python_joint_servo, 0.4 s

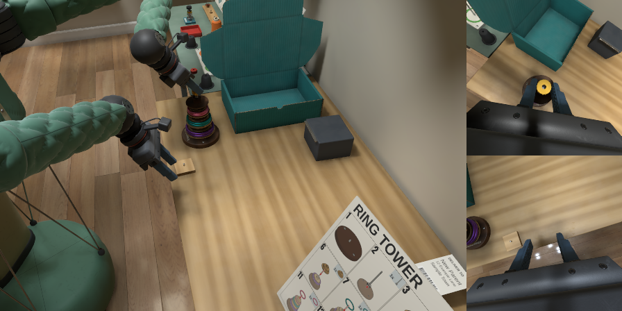R joints 115 32 -121 128 -117 57 87, 662 -17 125, 46 16 -87, 32 -95 0, 48. L joints 99 53 -98 132 -118 104 -60, 658 262 186, 42 41 -81, 70 -71 1, 29. Torso joints 553. Base. Camera 963 -679 816, -15 72 -68, 98 18 -2
right.servo_j([2.013, 0.552, -2.120, 2.237, -2.034, 1.003, 1.517])
right.gripper.move(0.048)
left.servo_j([1.735, 0.932, -1.717, 2.297, -2.055, 1.821, -1.051])
left.gripper.move(0.029)
torso.move(0.553)
base.move(0.000, 0.000, 0.000)

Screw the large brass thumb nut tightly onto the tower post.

left.servo_j([1.726, 0.930, -1.721, 2.298, -2.065, 1.818, -1.045])
left.gripper.move(0.001)
